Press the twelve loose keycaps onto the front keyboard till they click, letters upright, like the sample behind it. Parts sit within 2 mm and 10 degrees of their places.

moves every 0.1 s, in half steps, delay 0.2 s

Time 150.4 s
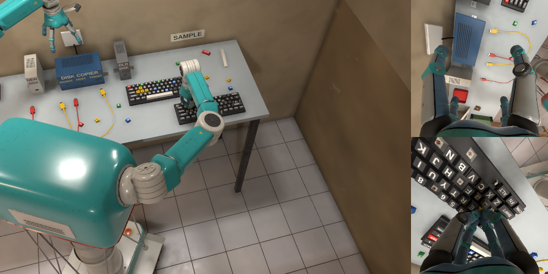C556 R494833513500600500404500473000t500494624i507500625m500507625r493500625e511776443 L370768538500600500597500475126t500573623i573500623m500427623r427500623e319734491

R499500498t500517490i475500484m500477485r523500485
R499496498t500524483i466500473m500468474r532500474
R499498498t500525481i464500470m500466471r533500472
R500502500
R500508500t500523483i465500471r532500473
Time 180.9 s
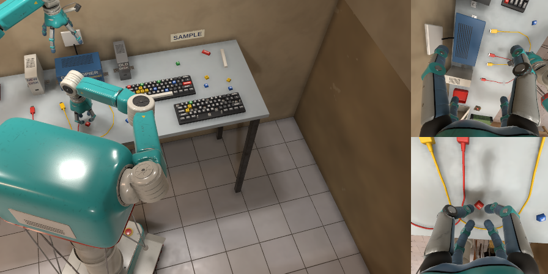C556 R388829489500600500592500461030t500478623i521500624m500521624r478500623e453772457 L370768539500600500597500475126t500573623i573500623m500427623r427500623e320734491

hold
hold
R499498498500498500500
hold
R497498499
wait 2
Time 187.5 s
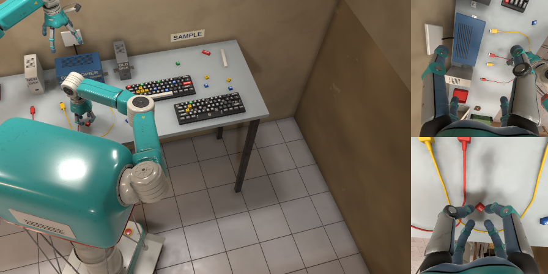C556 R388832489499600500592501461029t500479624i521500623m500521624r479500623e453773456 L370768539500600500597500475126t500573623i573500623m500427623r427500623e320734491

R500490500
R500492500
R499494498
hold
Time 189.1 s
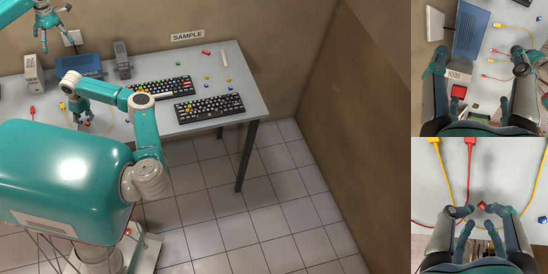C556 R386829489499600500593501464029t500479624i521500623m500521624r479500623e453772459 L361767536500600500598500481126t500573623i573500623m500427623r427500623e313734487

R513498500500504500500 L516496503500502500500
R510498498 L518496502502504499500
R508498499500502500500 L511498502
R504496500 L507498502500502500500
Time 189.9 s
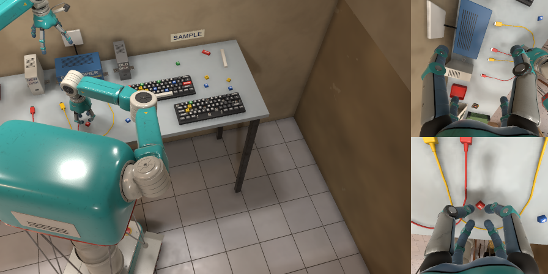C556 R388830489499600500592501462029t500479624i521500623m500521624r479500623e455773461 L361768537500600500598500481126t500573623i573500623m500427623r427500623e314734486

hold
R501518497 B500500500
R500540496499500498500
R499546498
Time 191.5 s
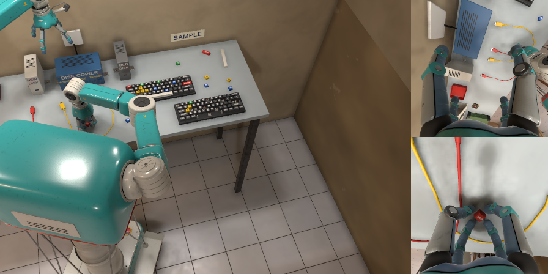C556 R388840489500600500592500461025t500481623i519500623m500519623r481500623e453778460 L360768537500600500598500481126t500573623i573500623m500427623r427500623e314734486

Ri495500500m500495500r505500500
Rt500504499i495500498m500495498r505500498
Rt500505498i493500497m500493497r507500497
Rr506500497
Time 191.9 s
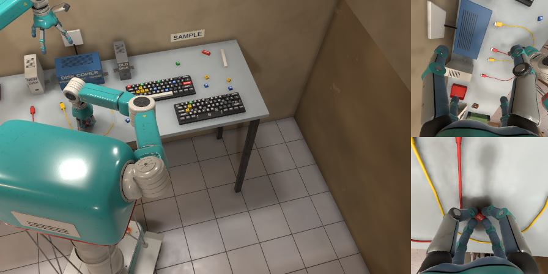C556 R388840489500600500592500461014t500487623i514500623m500514623r486500623e453778460 L360768537500600500598500481126t500573623i573500623m500427623r427500623e314734486

hold
hold
hold
hold
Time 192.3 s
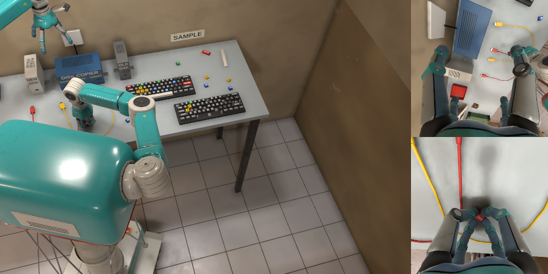C556 R388840490500600500592500461011t500488623i513500623m500513623r488500623e453778460 L360768537500600500598500481126t500573623i573500623m500427623r427500623e314734486

hold
R501480497
R504460499
R509448501502506499500
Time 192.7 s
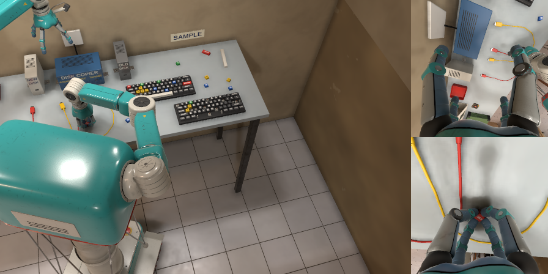C556 R388840490500600500592500461011t500488623i512500623m500513623r488500623e453778460 L360768537500600500598500481126t500573623i573500623m500427623r427500623e314734486

R522450502500518500500
R549468512500540500500
R581484523500560500500
R600494529500576500500
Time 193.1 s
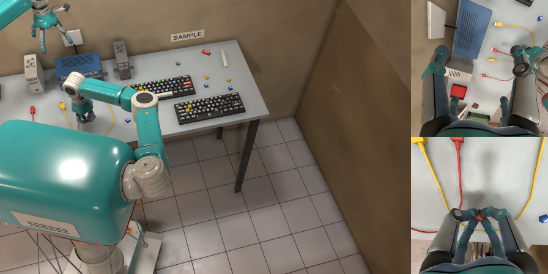C556 R390831490500600500590500456011t500488623i512500623m500513623r488500623e457773461 L360768537500600500598500481126t500573623i573500623m500427623r427500623e314734486

R609496530500584500500e590514497
R611498529500586500500e589520488
R613498529500586500500e586512485
R614498531500586500500e580510481
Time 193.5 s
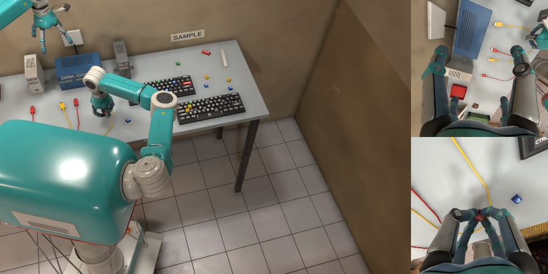C556 R411829496500600500554500416011t500488623i512500623m500513623r488500623e474774462 L361768537500600500598500481126t500573623i573500623m500427623r427500623e314734486

R612496531500586500500e575506479
R611498529500586500500
R613498529500586500500
R614496531500586500500
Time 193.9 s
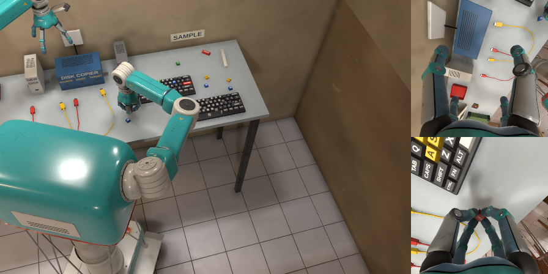C556 R436829502500600500492500400011t500488623i512500623m500513623r488500623e492777458 L361768537500600500598500481126t500573623i573500623m500427623r427500623e314734486

R612496531500586500500
R607496529502582499500
R600498527502578499500
R582498521500564500500
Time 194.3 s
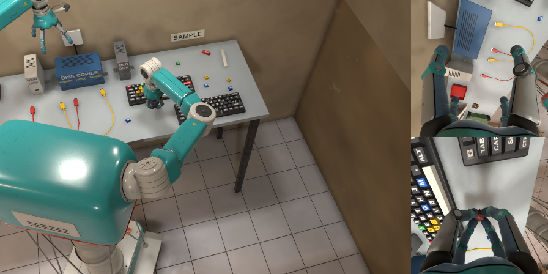C556 R461829509500600500433500426011t500488623i512500623m500513623r488500623e505777452 L361768537500600500598500481126t500573623i573500623m500427623r427500623e314734486

R561496516500546500500
R535500508500528500500
R516504503502514499500
R504508500
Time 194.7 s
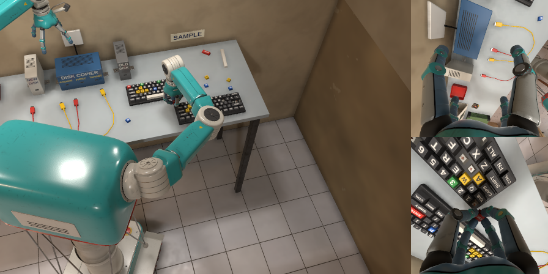C556 R479829514500600500406500466011t500488623i512500623m500513623r488500623e511776449 L361768537500600500598500481126t500573623i573500623m500427623r427500623e314734486

R500510500
R499508498
R499504498
R499500498500500500500
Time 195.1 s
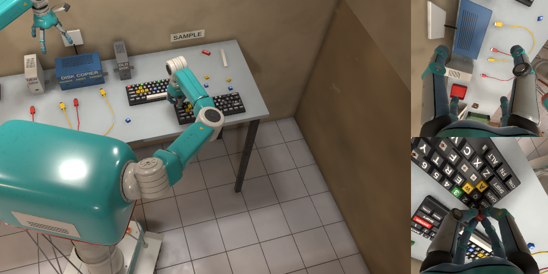C556 R481831514500600500404500472011t500488623i512500623m500513623r488500623e511777448 L361768537500600500598500481126t500573623i573500623m500427623r427500623e314734486

hold
hold
R499502498t500503498i496500498m500496498r503500498
R500506500500502500500t500501499i499500499m500499499r501500499
Rt500499500i501500500m500501500r499500500
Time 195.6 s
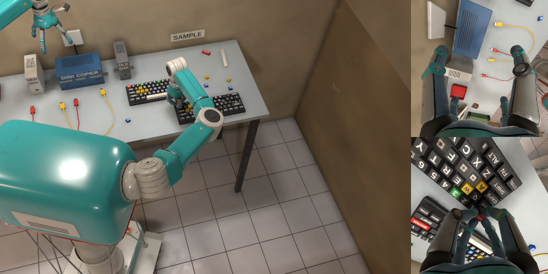C556 R481832514500600500404500472011t500488623i512500623m500513623r488500623e511778448 L360768537500600500598500481126t500573623i573500623m500427623r427500623e314734486

Rt500497500i502500500m500502500r498500500
Rt500497500i503500500m500503500r497500500
Rm500502500
Rt500498501m500501500
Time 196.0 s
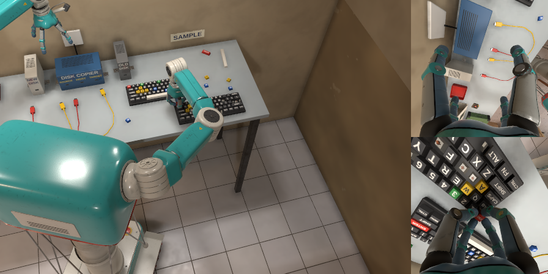C556 R481833514500600500404500473014t500487623i513500623m500514623r486500623e510778448 L360768537500600500598500481126t500573623i573500623m500427623r427500623e314734486

R499498498t500498501i503500501
Rt500498501
Rt500497501
R499498498t500502501i498500501m500497500r503500500
R499494498t500503501i497500501m500496501r504500501
R499490496t500504500m500496500
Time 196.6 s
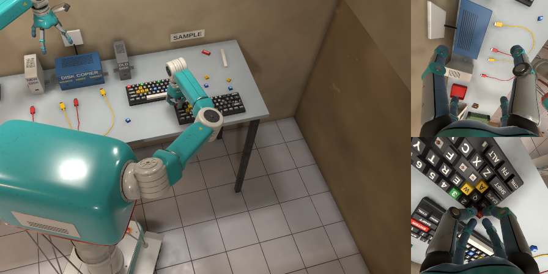C556 R481833515500600500404500473017t500485622i515500622m500516623r484500623e510778448 L360768537500600500598500481126t500573623i573500623m500427623r427500623e314734486

R497490497t500505500i495500500m500495500r504500500
R497490499t500505500i494500500m500494500r506500500
Rt500505500m500495500r506500500
Rt500505500i494500500m500494500r506500500
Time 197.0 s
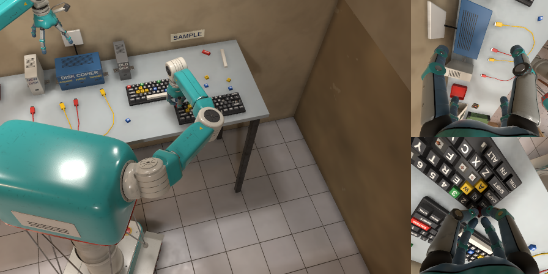C556 R481832514500600500404500473009t500489623i513500623m500512623r488500623e511778448 L361768537500600500598500481126t500573623i573500623m500427623r427500623e314734486

R501500497t500505499i494500499m500494499r506500499
R501504497t500505497i492500496m500492496r509500496
R499508498t500509495i487500493m500488493r513500493
R499514498t500506497i492500496m500492496r509500496
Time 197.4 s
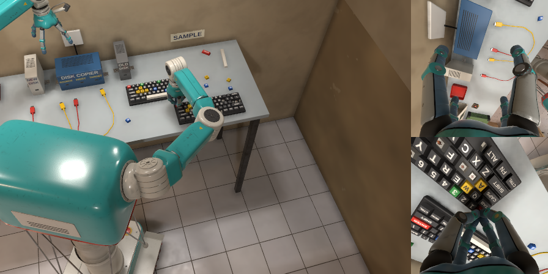C556 R481832514500600500404500473001t500493624i508500625m500508625r492500625e511777448 L361768537500600500598500481126t500573623i573500623m500427623r427500623e314734486

R499518498t500508496i489500494m500489494r512500494
R499522498
R499524498
R499526498
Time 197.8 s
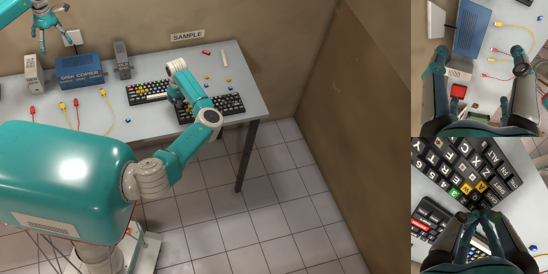C556 R481833514500600501404501473000t500494624i508500624m500507624r493500624e510778448 L360767537500600500598500481126t500573623i573500623m500427623r427500623e314734486

hold
R499528498
hold
hold
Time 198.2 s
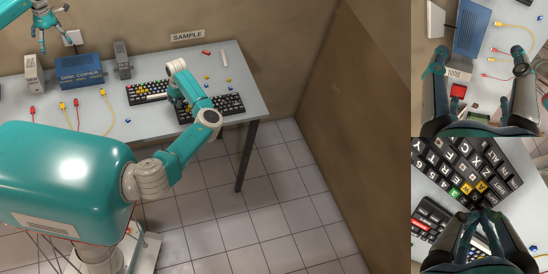C556 R481833514501600501404501473000t500494624i508500624m500507624r493500624e510778448 L360767536500600500598500481126t500573623i573500623m500427623r427500623e314734486

R499506498t500505497i491500495m500492495r509500495 L504502500t500492500i491500500m500509500r509500500
R497480499t500494499i503500498m500504498r497500498 L510506498500502500500t500488500i488500500m500512500r512500500
R496442500t500482500i516500499m500517499r484500499 L520514491500506500500t500489500i489500500m500511500r511500500
R491410499t500479500i521500500m500521500r479500499 L528520479500508500500t500491499i490500499m500510499r510500499
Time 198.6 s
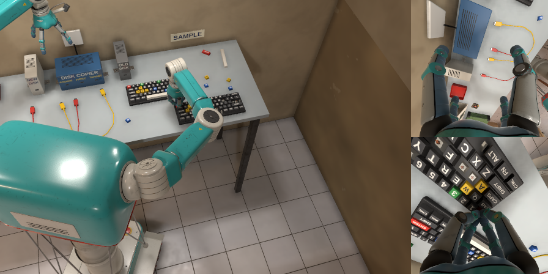C556 R481833514501600501404501473000t500494624i508500624m500507624r492500624e510778448 L361768536500600500598500481126t500571623i571500623m500429623r429500623e314735486

R485416499 L535528472500508500500t500494500i489500500m500511500r511500500
R482440502 L540534475500510500500t500495500i489500500m500511500r511500500
R486466503t500497500m500505500 L540534477500510500500t500495500i488500500m500512500r512500500
R494484500 L540532475500510500500t500494500i488500500m500512500r512500500
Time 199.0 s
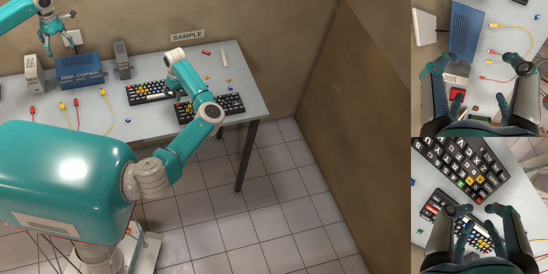C556 R479819515500600500404500473036t500474623i524500623m500524623r476500623e511771450 L366773533500600500597500476100t500557623i556500623m500444623r444500623e314737487

R497494499 L541532472500510500500t500492500i488500500m500512500r512500500
L542534474499510498500t500491500i488500500m500512500r512500500
R499498498 L540534475499512498500t500491500i488500500m500512500r512500500
L540532475500512500500t500492500i488500500m500512500r512500500
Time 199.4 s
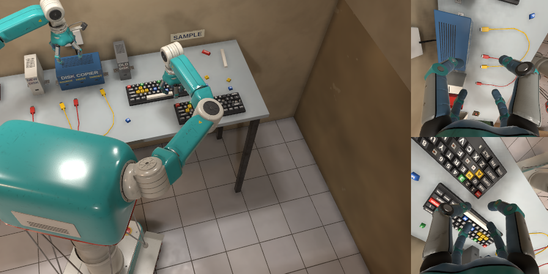C556 R477814515500600500404500473044t500471623i529500624m500528623r471500623e510769451 L375781528499600500595501469079t500550623i542500623m500458623r458500623e317740488

L539532473500510500500t500488500i488500500m500512500r512500500
L542534474500510500500t500488500i492500500m500508500r508500500
L540534475500510500500t500488500i494500500m500506500r506500500
L540534475500510500500t500487500i496500500m500504500r504500500
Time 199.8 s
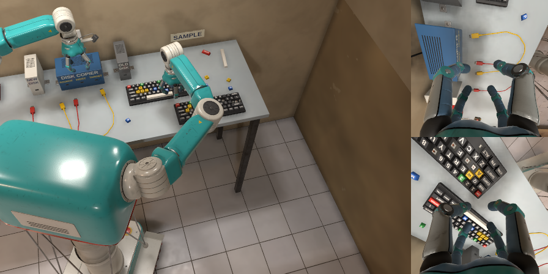C556 R477814515500600500404500473044t500471623i529500624m500529623r471500623e510769451 L384789522500600500592500461054t500539623i529500623m500471623r471500623e321744489

L540532475502510499500t500495498i491500497m500509497r509500497
L542532474502510499500t500482492i472500485m500528485r528500485
L541532472500510500500t500495499i494500498m500506498r506500498
L540532475500510500500t500485494i483500491m500517491r517500491
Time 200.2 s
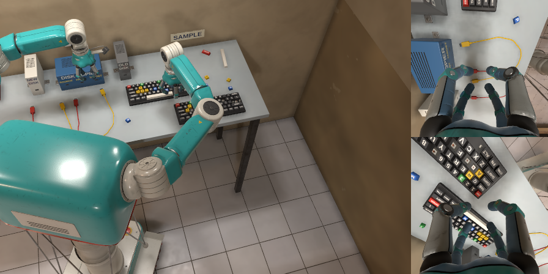C556 R477815515500600500404500473044t500471623i529500624m500529623r471500623e510769451 L393797517500600500589500454033t500525623i522500623m500478623r478500623e326748491

L540534475500510500500t500506504i514500506m500486506r486500506
L540534475500510500500i513500506r487500506
L540532475500510500500i514500506r486500506
L540532475499512498500
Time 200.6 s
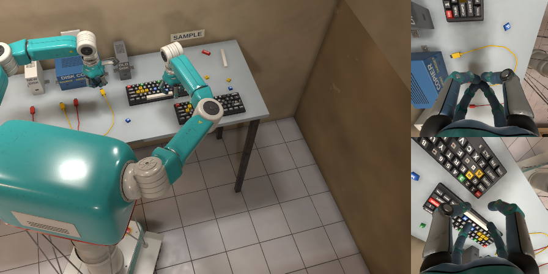C556 R477815515500600500404500473044t500471623i529500624m500529623r471500623e510769451 L402804512500600500585500447008t500513619i508500617m500492618r492500617e333752491

L540532475499512498500
L542534474500510500500m500499501
L541534472500510500500
L539532473500510500500
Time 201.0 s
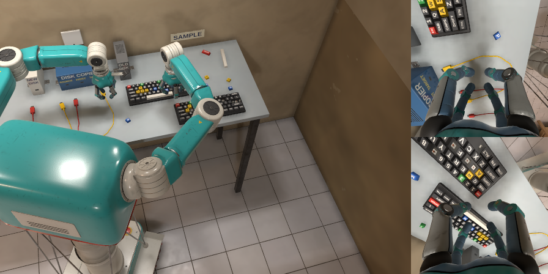C556 R477815515500600500404500473044t500471623i529500624m500529623r471500623e510769451 L411812507500600500580500440029t500522623i521500623m500479623r479500623e341757491

L540532475502510499500
L540532475502510499500
L540532475500510500500
L537530478500510500500
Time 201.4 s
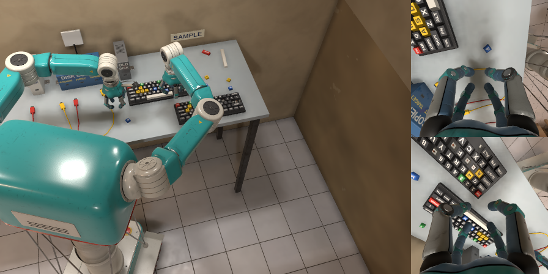C556 R477815515500600500404500473044t500471623i529500624m500529623r471500623e510769451 L420820501500600500575500434030t500522623i521500623m500478623r479500623e349761489

L529524481500508500500
L522516484500506500500
L514508491
L505502496
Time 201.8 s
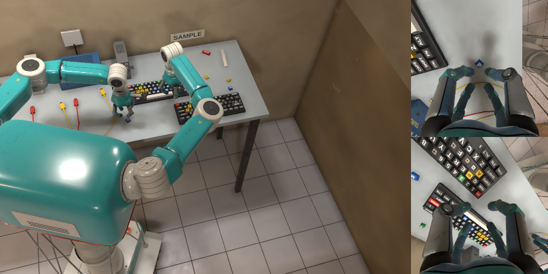C556 R477815515500600500404500473044t500471623i529500624m500529623r471500623e510769451 L428827496500600500570500429030t500522623i521500623m500478623r479500623e357765487

L501500497
hold
hold
hold
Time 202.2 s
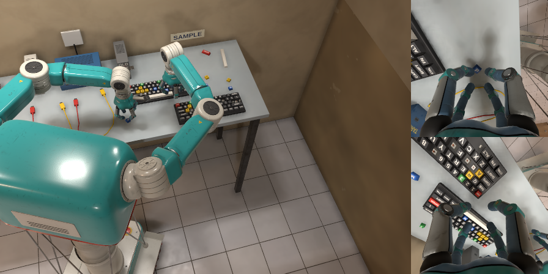C556 R477815515500600500404500473044t500471623i529500624m500529623r471500623e510769451 L429829495500600500569500428030t500522623i521500623m500478623r479500623e359766486

hold
L495514504
L491534510
L492546507
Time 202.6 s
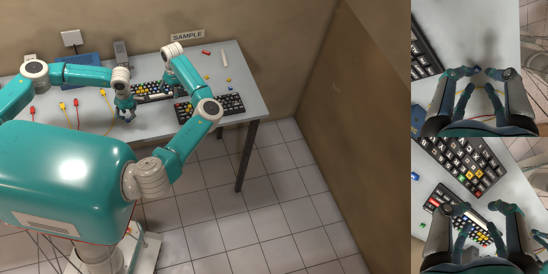C556 R477815515500600500404500473044t500471623i529500624m500529623r471500623e510769451 L430829495500600500569500428030t500522623i521500623m500478623r479500623e359766486

L496546501
L499532498
L500514500
L499504498
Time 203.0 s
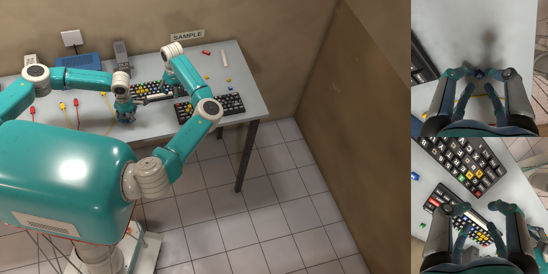C556 R477815515500600500404500473044t500471623i529500624m500529623r471500623e510769451 L428838497499600500569500428030t500522623i521500623m500478623r479500623e359771485

hold
hold
Lt500492500i495500500m500505500r505500500
Lt500490500
Lt500495500i495500500m500505500r505500500
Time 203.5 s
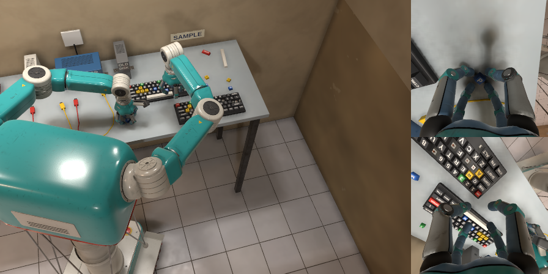C556 R477815515500600500404500473044t500471623i529500624m500529623r471500623e510769451 L428840497500600500569500428029t500522623i521500623m500479623r479500623e359772485

Lt500496500i495500500m500505500r505500500
Li495500500m500505500r505500500
Lt500499500i497500500m500503500r503500500
Lt500496498i494500497m500505497r505500497
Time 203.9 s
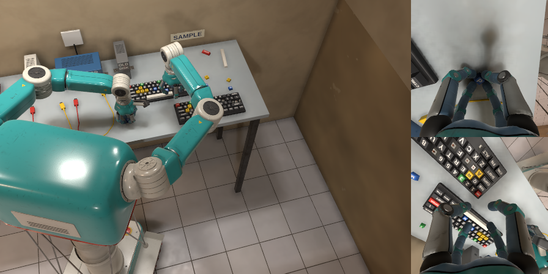C556 R477815515500600500404500473044t500471623i529500624m500529623r471500623e510769451 L428840497500600500569500428017t500514623i516500623m500484623r484500623e359772485

Lt500495498i494500497m500506497r506500497
L499500498t500495498
hold
hold
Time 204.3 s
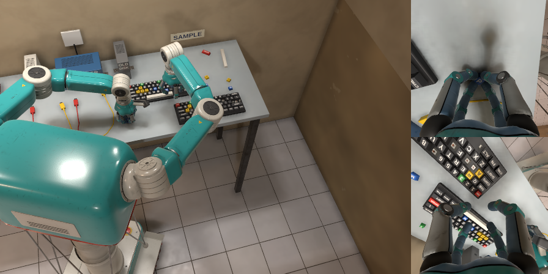C556 R477815515500600500404500473044t500471623i529500624m500529623r471500623e510769451 L428840497500600500569500428011t500512623i512500622m500487622r487500622e359772485

hold
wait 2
L497478499
L497452499
L499432498i496500498
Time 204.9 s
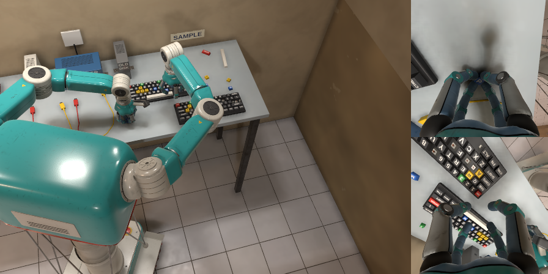C556 R477815515500600500404500473044t500471623i529500624m500529623r471500623e510769451 L428840497500600500569500428011t500511623i512500622m500487622r487500622e359772485

L501426497
L501442497
L499464498
L499484498500502500500
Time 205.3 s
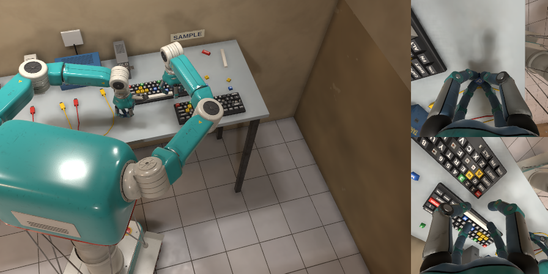C556 R477815515500600500404500473044t500471623i529500624m500529623r471500623e510769451 L428828497500600500569500428011t500511623i512500622m500487622r487500622e358765487

hold
L499496498
hold
hold
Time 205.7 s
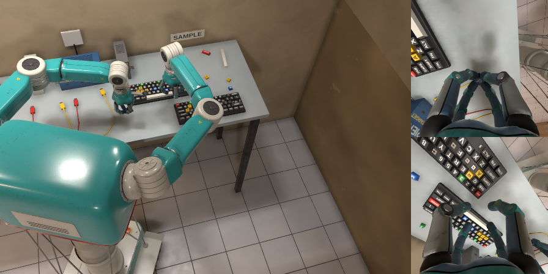C556 R477815515500600500404500473044t500471623i529500624m500529623r471500623e510769451 L428823497500600500569500427011t500511623i512500622m500487622r487500622e357763487

L499498498 B497500495
B492500485
B486500473
B481500463
R500496496 L500496496 B476499453
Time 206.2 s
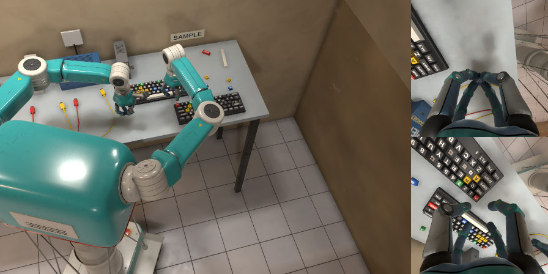C556 R480815511500600500403500475044t500471623i529500624m500529623r471500623e510769448 L430824494500600500567500426011t500511623i512500622m500487622r487500622e358762486

L501498497 B471498443
R501496497 B467497431
L500496496 B464496418
R500496496 L501496497 B461496406
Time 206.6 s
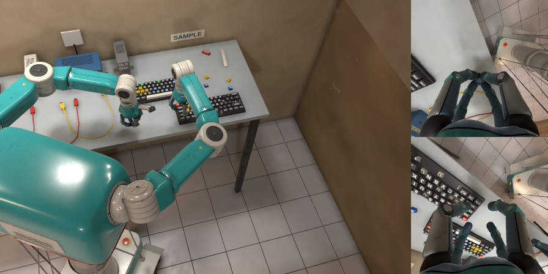C556 R489815490500600500401500486044t500471623i529500624m500529623r471500623e512769426 L438824479500600500558500418011t500511623i512500622m500487622r487500622e365762480

B459495399
R501498497500502500500 L502498499 B459493396
B459491396
B458490395
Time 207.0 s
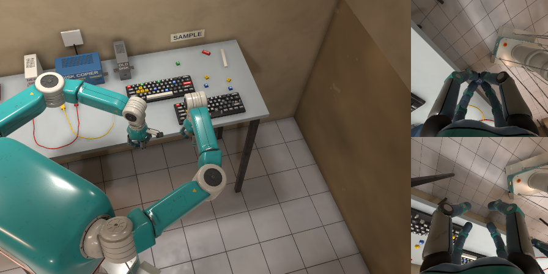C556 R501814454500600500400500507044t500471623i529500624m500529623r471500623e510769388 L449823453500600500540500408011t500511623i512500622m500487622r487500622e377763469

B460487399
B461485402
B465483408
B468481414
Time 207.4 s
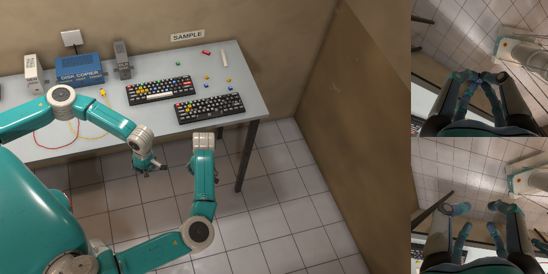C556 R507814413500600500404500529044t500471623i529500624m500529623r471500623e501769347 L455823424500600500519500402011t500511623i512500622m500487622r487500622e389763456

B471479421
B476477431
R499498503 B481475441
B486474450
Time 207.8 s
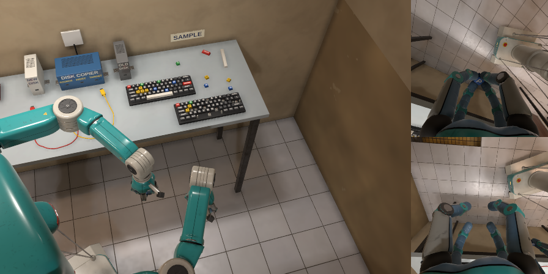C556 R505814384500600500410500545044t500471623i529500624m500529623r471500623e488769317 L457823403500600500503500400011t500511623i512500622m500487622r487500622e397763444

L499498503 B491473461
R502498499500498500500 B498471477
B507470493
R501500504 L501500502 B517469513
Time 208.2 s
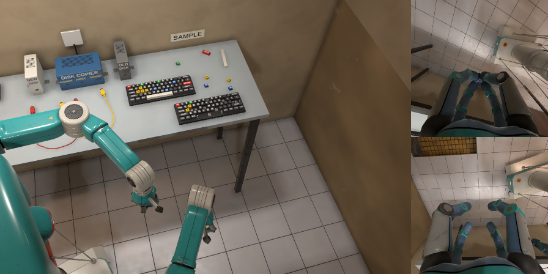C556 R506814369500600500415500553044t500471623i529500624m500529623r471500623e481769303 L459823393500600500493500400011t500511623i512500622m500487622r487500622e403763439

B525470522
B532470523
B539471523
R500498500 B547472523
